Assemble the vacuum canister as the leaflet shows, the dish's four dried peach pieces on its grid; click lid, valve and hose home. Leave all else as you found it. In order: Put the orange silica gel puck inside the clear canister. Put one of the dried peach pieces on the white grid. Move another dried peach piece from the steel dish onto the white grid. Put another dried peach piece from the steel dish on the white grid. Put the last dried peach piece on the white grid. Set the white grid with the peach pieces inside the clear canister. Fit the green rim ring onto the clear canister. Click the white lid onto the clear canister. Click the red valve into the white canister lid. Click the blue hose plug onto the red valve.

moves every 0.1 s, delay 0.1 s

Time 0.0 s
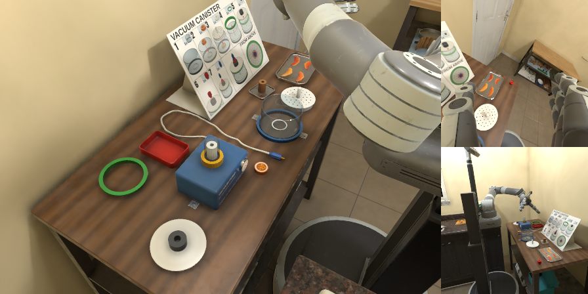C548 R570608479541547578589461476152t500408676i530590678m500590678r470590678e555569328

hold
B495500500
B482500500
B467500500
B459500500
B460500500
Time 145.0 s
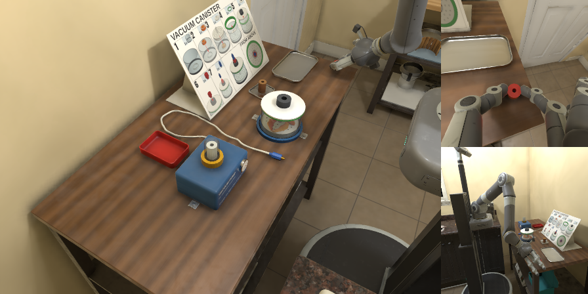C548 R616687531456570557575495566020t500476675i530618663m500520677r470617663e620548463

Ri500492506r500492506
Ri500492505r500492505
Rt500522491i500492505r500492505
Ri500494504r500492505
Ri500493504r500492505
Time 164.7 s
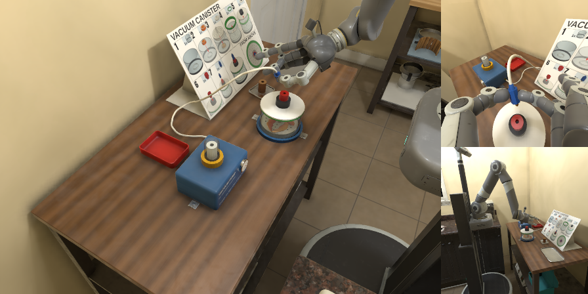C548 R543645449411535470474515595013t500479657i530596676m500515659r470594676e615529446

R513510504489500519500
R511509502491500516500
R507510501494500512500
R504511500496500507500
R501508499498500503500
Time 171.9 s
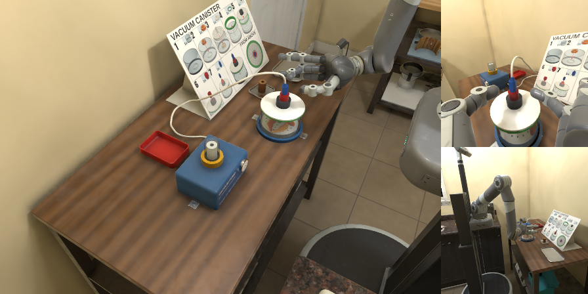C548 R562652457407516467468511594060t500458667i530625657m500541669r470624657e630543461

R518481520511497486500t500499500
R516482518510497487500
R515484517509497489500
R511488513508497491500
R508492509506498494500
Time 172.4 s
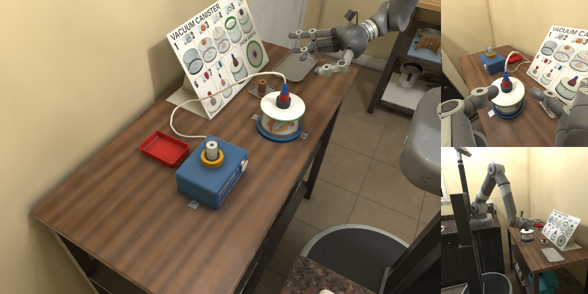C548 R570644466415541468466503594060t500457667i530625657m500541669r470624657e627526444

R504496504503499497500
hold
hold
R500500500
R499501499t500502498m500496494
R493506493498501505500t500512491m500488491
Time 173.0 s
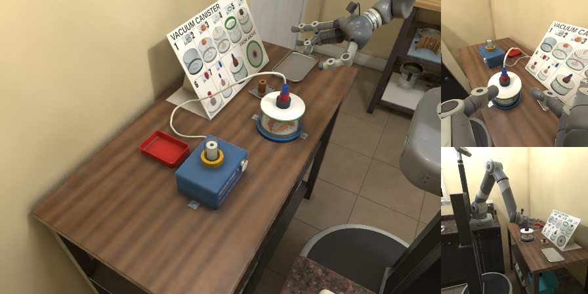C548 R572642468417546468464500593060t500457667i530625657m500541669r470624657e627524442

R486512486496501511500t500509497i500499501m500494499r500499501
R481517481494501515500t500499500i500500499m500499496r500500499
R478520478493502518500t500504496m500500497r500500499
R478520477494502518500i500501499r500501499e505547540
R479518478494502517500t500502497m500498499
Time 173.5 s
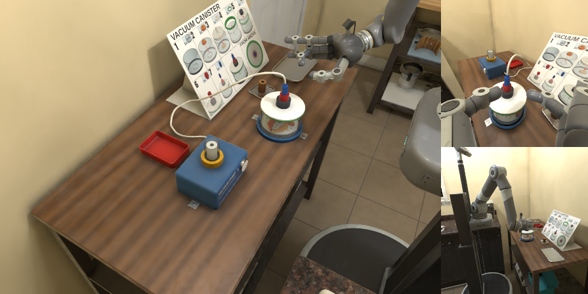C548 R562650459408521467466500594043t500466660i530621660m500533661r470624657e630542460

R478514481495502513500t500498500m500496500
R479510486497501508500t500500501
R481507490t500506499i500501499m500494498r500498502
R484504493t500511497i500497502m500489495r500493506
R486502495500501500500t500501500i500503497m500501500r500501500
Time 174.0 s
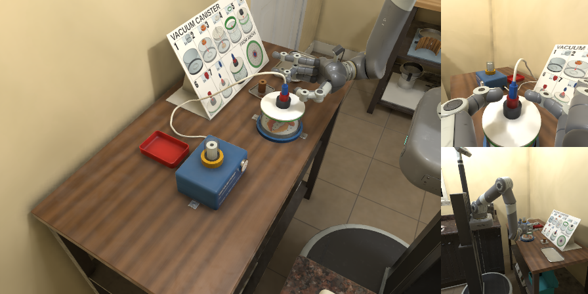C548 R550656450405503468467500595029t500472657i530620661m500525658r470622659e627555468

R488502495m500504502
R493501497i500505496
Ri500505496
Ri500505496
Ri500503497
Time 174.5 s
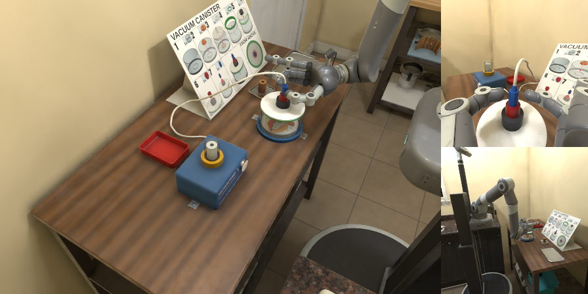C548 R547656449405503468468500595035t500470658i530622659m500528660r470625657e625556468

Rt500506500m500496500
Rt500506500m500495500
R500500500m500495500
Rt500503500m500495500
Rt500502500m500495500
